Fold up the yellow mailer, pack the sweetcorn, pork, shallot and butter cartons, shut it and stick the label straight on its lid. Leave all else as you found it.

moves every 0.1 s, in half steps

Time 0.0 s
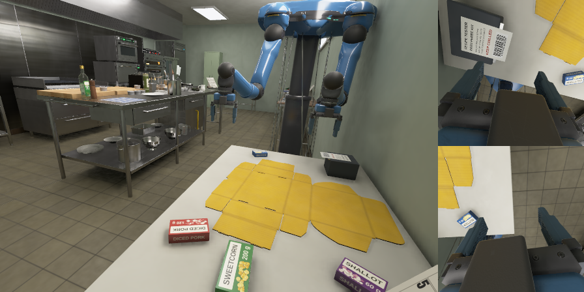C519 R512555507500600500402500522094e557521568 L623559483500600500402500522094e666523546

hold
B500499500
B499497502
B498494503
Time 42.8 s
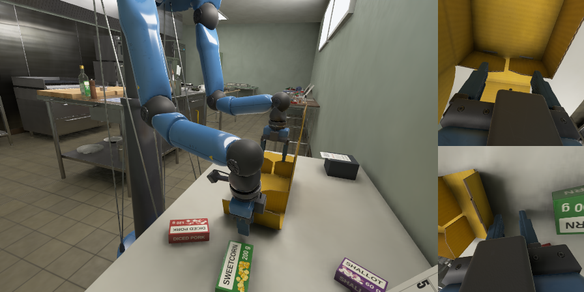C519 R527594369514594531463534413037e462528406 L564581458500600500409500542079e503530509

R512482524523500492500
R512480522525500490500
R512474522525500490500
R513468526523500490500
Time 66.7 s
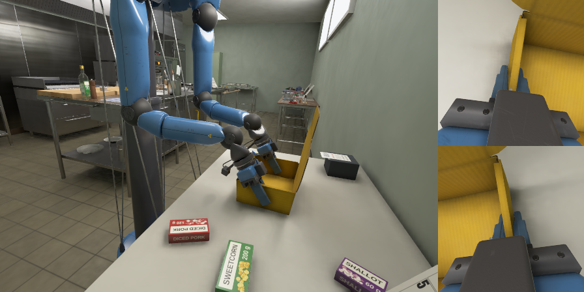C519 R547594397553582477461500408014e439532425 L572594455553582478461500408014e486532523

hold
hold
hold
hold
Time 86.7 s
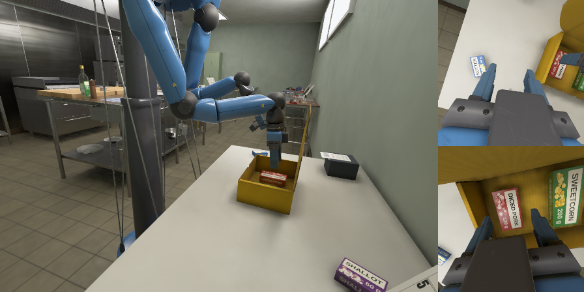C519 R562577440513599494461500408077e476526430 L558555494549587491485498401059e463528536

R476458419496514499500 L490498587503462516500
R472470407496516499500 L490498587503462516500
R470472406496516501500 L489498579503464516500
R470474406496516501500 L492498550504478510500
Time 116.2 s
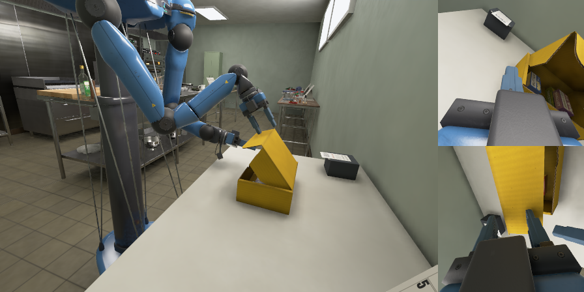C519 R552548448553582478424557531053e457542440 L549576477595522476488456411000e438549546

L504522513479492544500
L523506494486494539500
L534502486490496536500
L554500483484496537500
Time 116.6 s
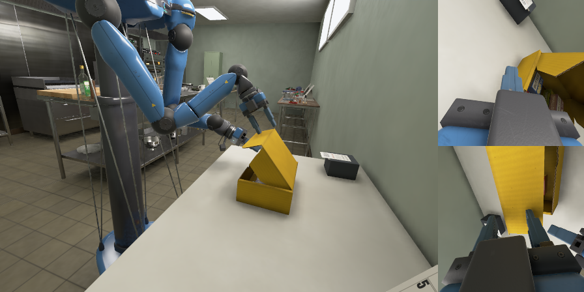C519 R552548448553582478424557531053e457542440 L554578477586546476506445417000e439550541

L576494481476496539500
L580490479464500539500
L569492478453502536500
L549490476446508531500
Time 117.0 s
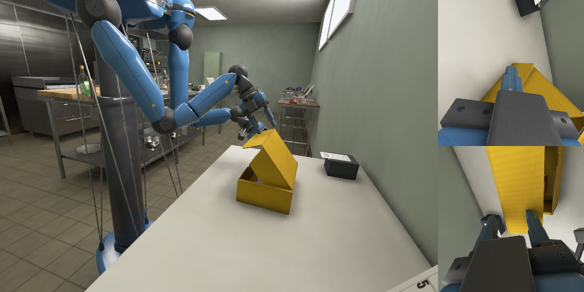C519 R552548448553582478424557531053e457542440 L571576472571558460524427436000e455553527

L526490471443514526500
L502490465442518518500
L484490462441520512500
L470488467442520504500
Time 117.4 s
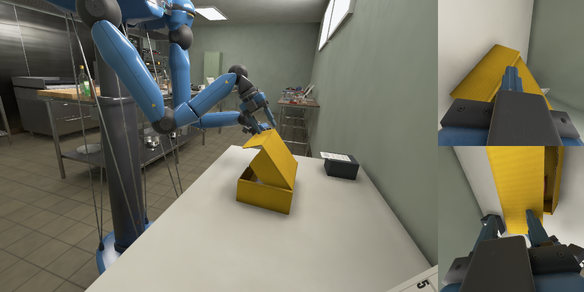C519 R552548448553582478424557531053e457542440 L570574465556541428527409469000e460553526

L461486472443518497500
L469490485459510497500
L487496496482504499500
hold
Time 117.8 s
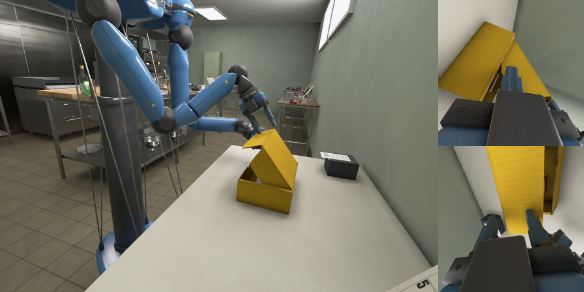C519 R552548448553582478424557531053e457542440 L565573462551521417524403490000e457553526

hold
hold
L499512496
L501526494
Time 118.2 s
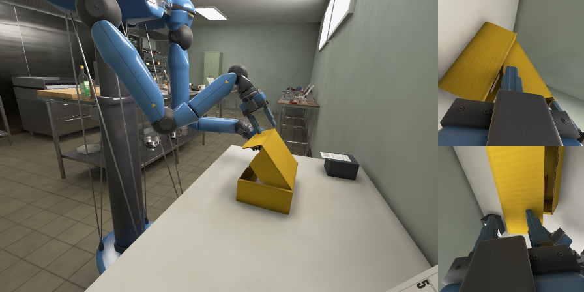C519 R552548448553582478424557531053e457542440 L565574462551521417524403490000e457553526

L501528496
R502504498 L500524498
R504516497
R508532497 L500508500
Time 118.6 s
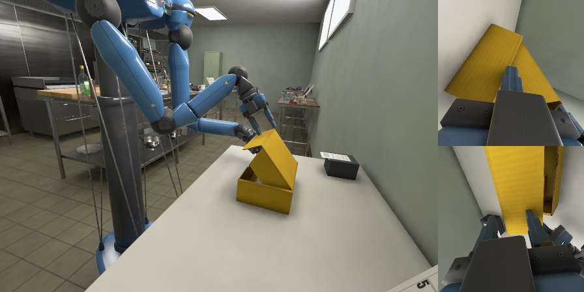C519 R552550448553582478424557531052e457542440 L565578461551520417524403491000e458553526

R508540497
R508544497
R508544497
R508542497
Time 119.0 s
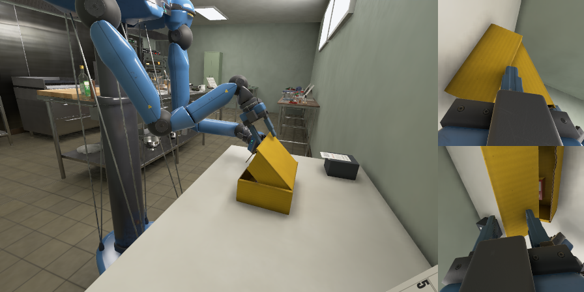C519 R553558448553582478424557531053e454544438 L565578461551520417524403491000e458553526

R506540497
R504540497
R502538500
R500538500
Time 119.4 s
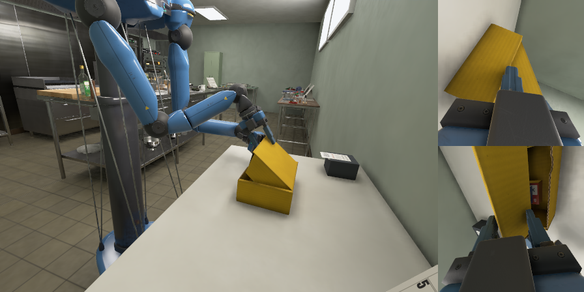C519 R553566448553582478424557531054e452545438 L565578461551520417524403491000e458553526

R496538501500500500497
R494538501500500502508
R492532503504500512500
R492524503510500523500
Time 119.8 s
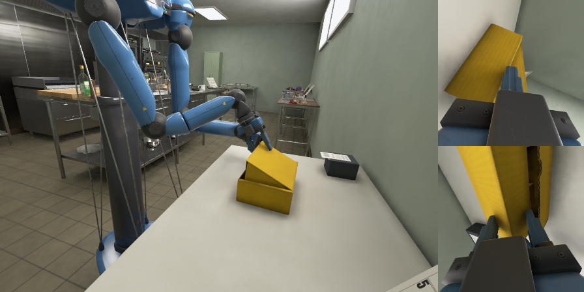C519 R551572449549585480422553532052e449546437 L565578461551520417523403491000e458553526

R492520503513500526500
R490520504511500527500
R485520507511500529500
R481518507511500527500
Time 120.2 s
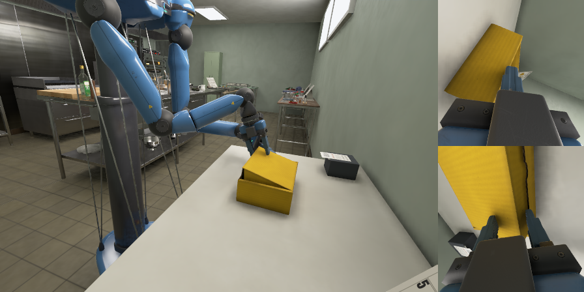C519 R549575450532594487413534536052e456543437 L565578461551520416524403491000e458553526

R481522507510500525500
R485526507510500523500
R492526503507500519500
R498520500504500512500
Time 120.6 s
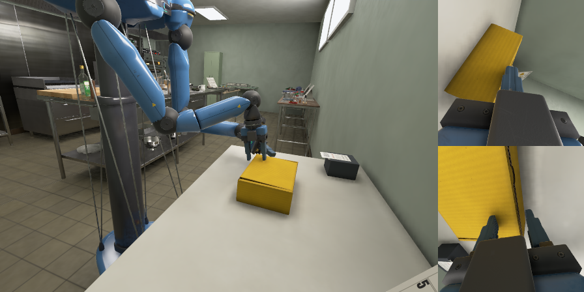C519 R546580451518598492409519538052e460541437 L565578461551520416524403491000e458553526

R500514500503500506500
R502508500
hold
hold
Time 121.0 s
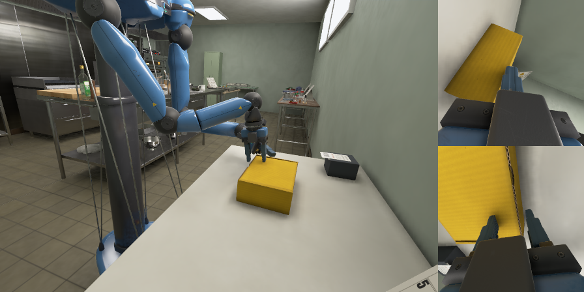C519 R546581451516598493409518538052e461541437 L565578461551520416524403491000e458553526

R509462490500500500460 L522484521502496500530
R518424477500500498460 L547464541504492499500
R539426453499500496460 L572470545503484495500
R555450432497500496460 L589492538503478493500
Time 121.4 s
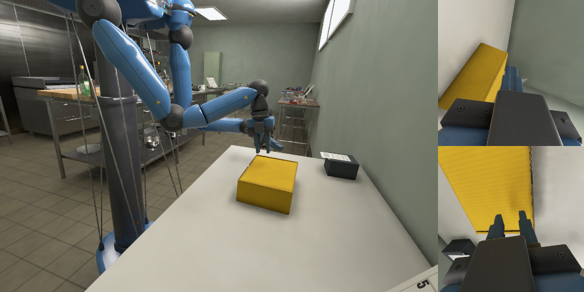C519 R550570445518598493409519538029e466538435 L575573468557520420523403491000e462553525

R562462423497502496471 L595506535503476493500
R562464421497502496500 L597508532503474495500
R562464421497500494500 L595508535503474495500
R557466428497500494500 L595506537503474493500
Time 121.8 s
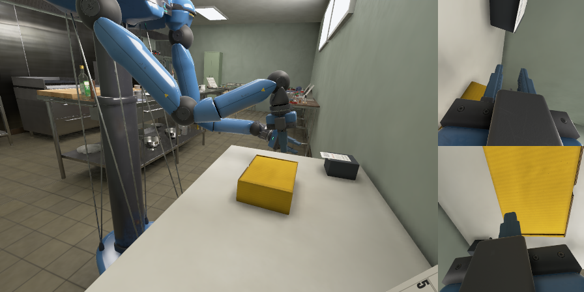C519 R566561426521597491410523538000e477530429 L599574477573519434519402493030e476551524

R533478456 L593506537503474493500
R510492486500500498500 L587506534503474493500
L552504522
L515500508
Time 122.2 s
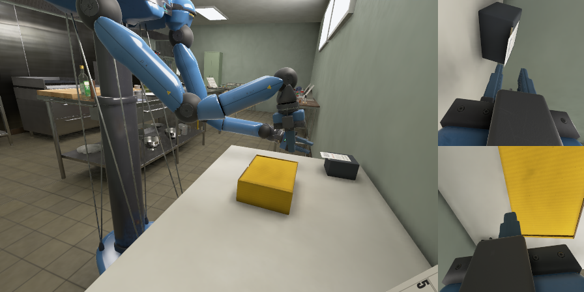C519 R569559422522597491411524538000e480527427 L614575482582517445517402495030e488548523

L500500502500498500500
hold
R500500500
L500500498
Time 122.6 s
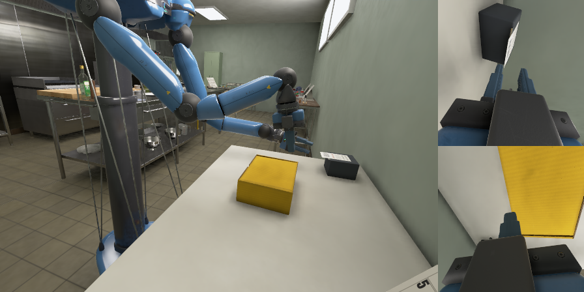C519 R569559422522597491411524538000e480527427 L614575482582517446517402495030e488548523

hold
L515506495
L540520487
L556526481500502500496
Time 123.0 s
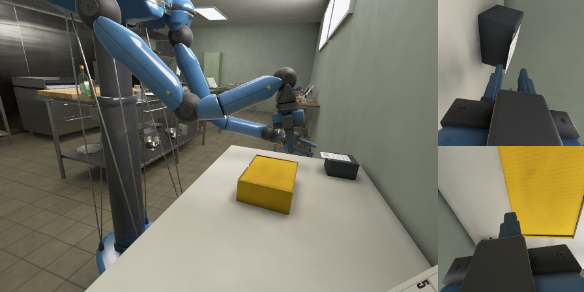C519 R568559422522597491411524538000e480527427 L619578480582516446516401495030e493545522

L554520481
L540512487
L525504492
L513498496
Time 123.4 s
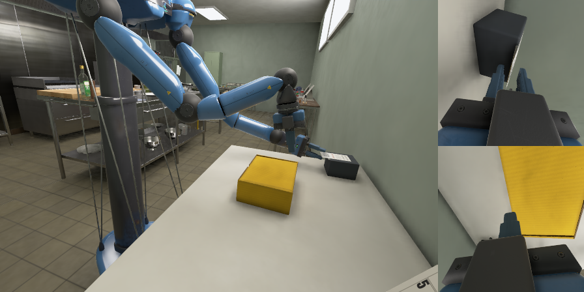C519 R569559422522597491411524538000e480527427 L628580478582516445516401495026e506538520

hold
hold
L500500500500498500474
hold
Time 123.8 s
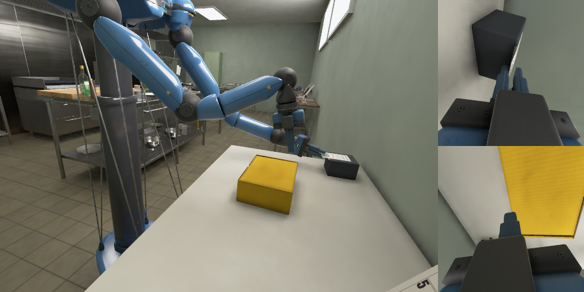C519 R569559422522597491411524538000e480527427 L628580478582517446516402495005e507538520

hold
hold
hold
L498500500
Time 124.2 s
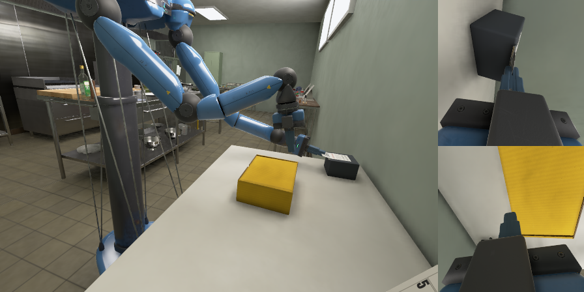C519 R569559422522597491411524538000e480527427 L628580478582516446516401495000e507538519

L496494501
L492480501
L487468504
L483454507
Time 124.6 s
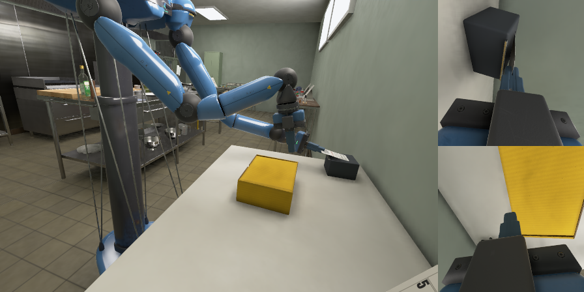C519 R569559422522597491411524538000e480527427 L626575478582517446517402495000e503540520

L479448508
L475444508
L475446508
L485466505
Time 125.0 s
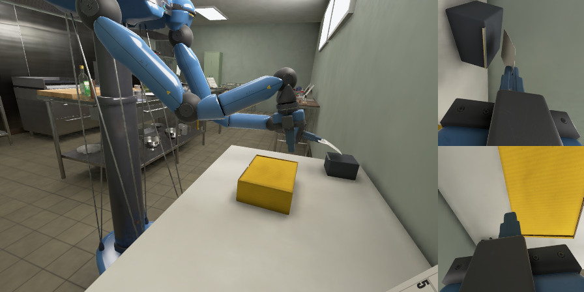C519 R569559422522597491411524538000e480527427 L621563480582517446517402495000e494545522

L494488501
hold
hold
L467492473500502502500
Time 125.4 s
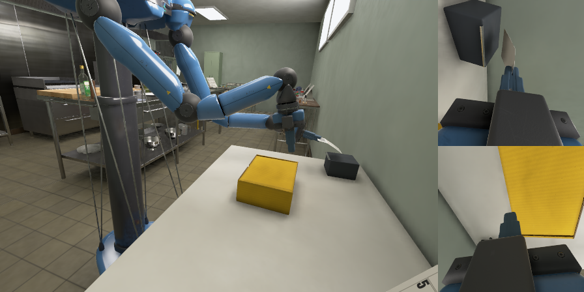C519 R569559422522597491411524538000e480527427 L620563479582517446517402495000e493545522

L433486448502504502500
L419484441502502502500
L419482441500502502500
L419482441500504502500
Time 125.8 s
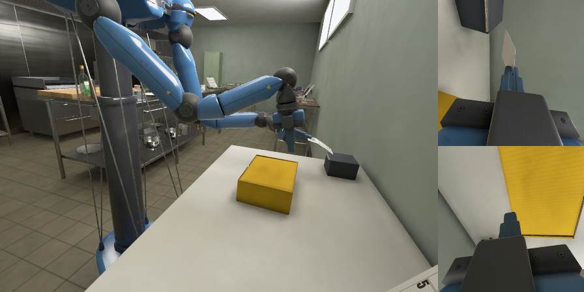C519 R569559422522597491411524538000e480527427 L602559466581519444519402493000e480550520

L423486440500504502500
L423488440
L421488442500502502500
L418494445501504504500
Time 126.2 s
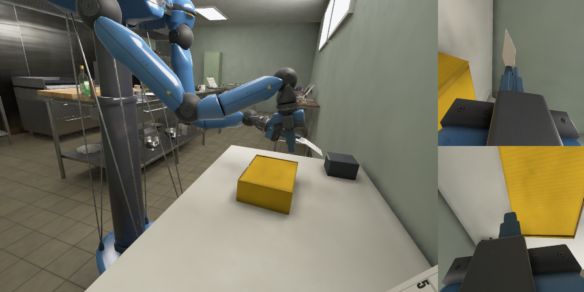C519 R569559422522597491411524538000e480527427 L585557453579521443520402492000e468552521

L416502445
L416510447500504502500
L416514449500504502500
L417516451501504504500
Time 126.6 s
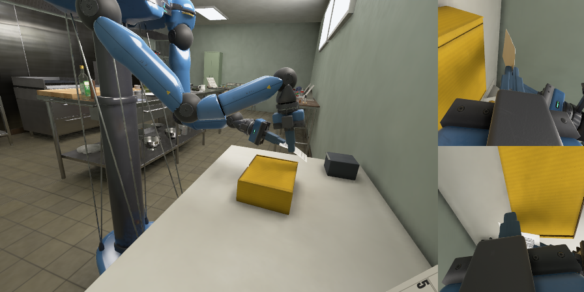C519 R569559422522597491411524538000e480527427 L566559441577523441522403491000e459553525

L415518451
L415518451500502502500
L421516454500502502500
L451510472500502502500
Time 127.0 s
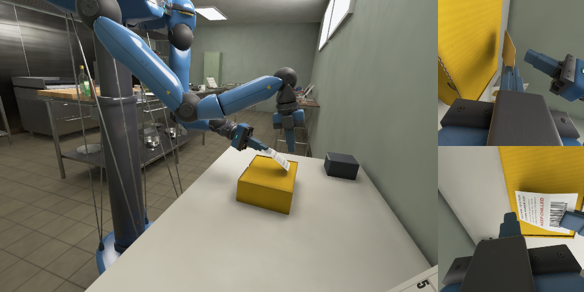C519 R569559422522597491411524538000e480527427 L548563431576525440523403490000e455553529

hold
hold
hold
hold
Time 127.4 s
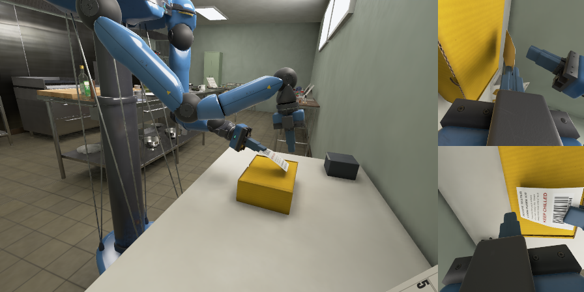C519 R569559422522597491411524538000e480527427 L548563431576525440524403490000e455553530

hold
R498518502 L498514500
R498538502500498500500 L498530500
R500550502 L496538503
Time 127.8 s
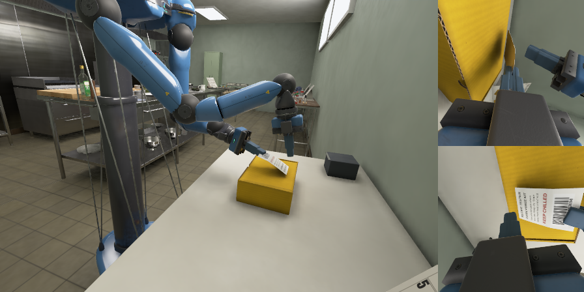C519 R569565422522597491410524537000e479528427 L548567431576525440524403490000e455553530

R500554500 L494538503
R500554500 L494536501
R500548500 L494532501
R498538500 L496520503
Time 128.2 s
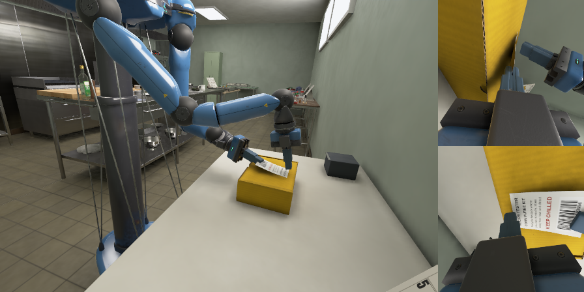C519 R569576422522597491410524537000e477530427 L546575432576525440524403490000e454553531

R498528500
R500518500 L500500500
R500510500
hold
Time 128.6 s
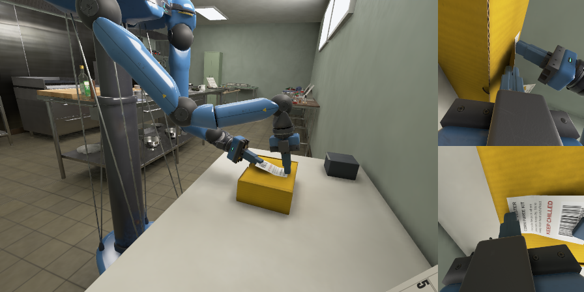C519 R569579422522597491410524537000e476531427 L547575432576525440524403490000e454553531

hold
L498500500500500500512
hold
hold
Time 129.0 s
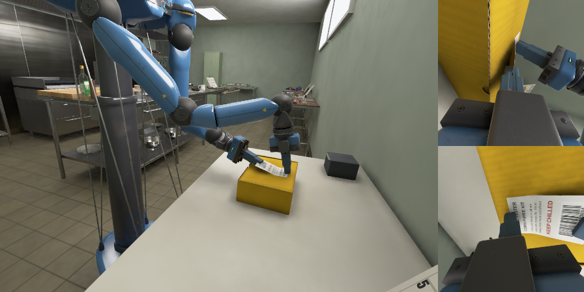C519 R569579422522597491410524537000e476531427 L547575432576525440524403490000e454553531

hold
hold
hold
hold
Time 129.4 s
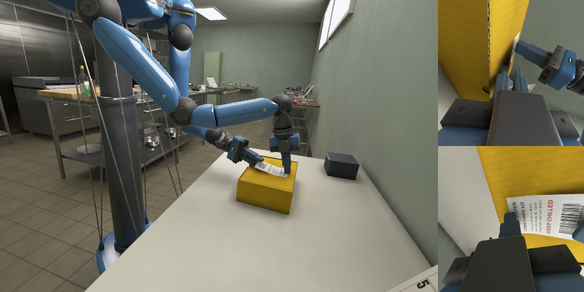C519 R569579422522597491410524537000e476531427 L546575432576525440524403490012e454553531

hold
L498500498500500502500
L479498495504498510500
L456496493507498515500
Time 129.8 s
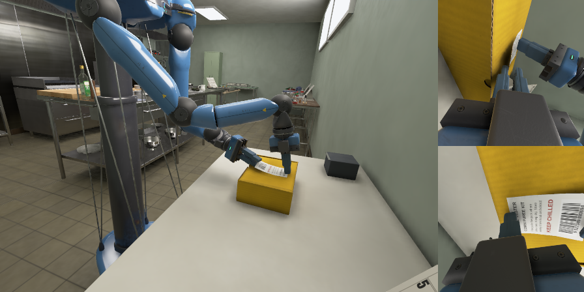C519 R569579422522597491410524537000e476531427 L544575431576528441527404489012e454553531

L446498503506500511500
L446500517
L455504520
L468512514
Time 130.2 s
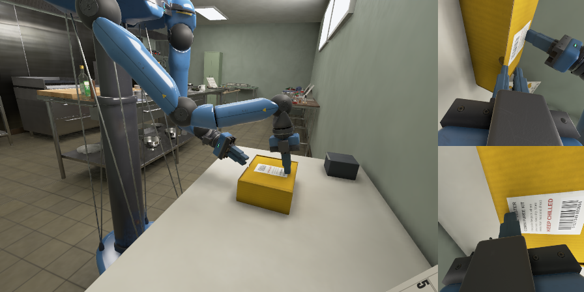C519 R569579422522597491410524537000e476531427 L532576434574533442532406487012e451552538

L485528505
L500540500
L512536496
R498504500 L515528493
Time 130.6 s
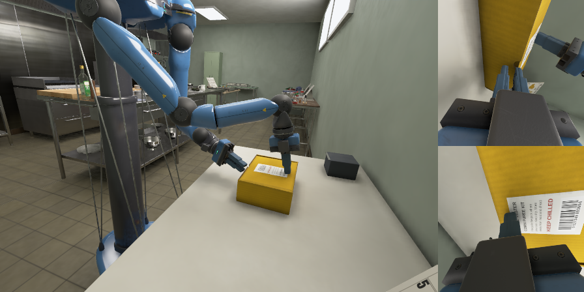C519 R569579422522597491410524537000e476531427 L532583434574533442531406487012e451552538

R489504506 L510516496
R475504510
R460506517 L500500500
R453506520
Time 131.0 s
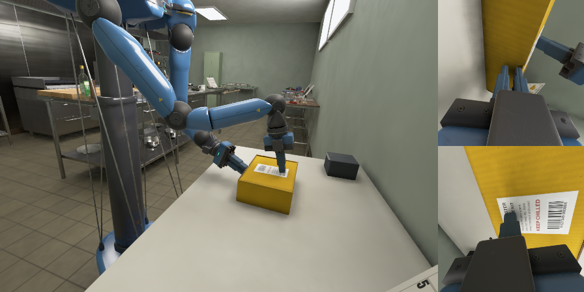C519 R563579425523597491410525537000e472534428 L533584434574533442531406487012e451552537

R451508520
R451508520
R451508520
R451506520
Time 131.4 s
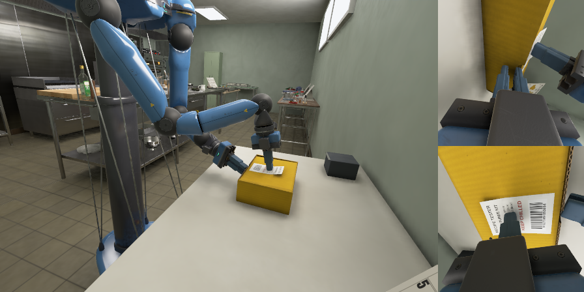C519 R553580429523597491410525537000e463540429 L533584434574533442531406487012e451552537

R452506518
R458506515
R473506511
hold
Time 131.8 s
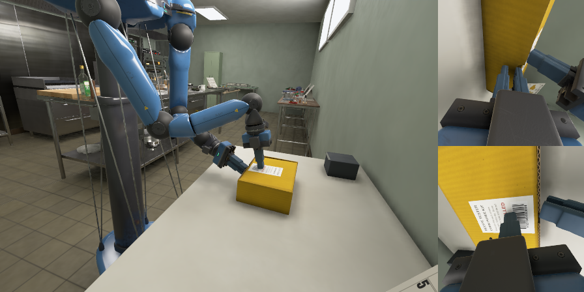C519 R547580432523597491411525537000e456544430 L533584434574533442531406487012e451552537

hold
hold
R494484501 L488498504
R493462497500500500540 L474492515500500500528
R492446477497500492500 L466482538
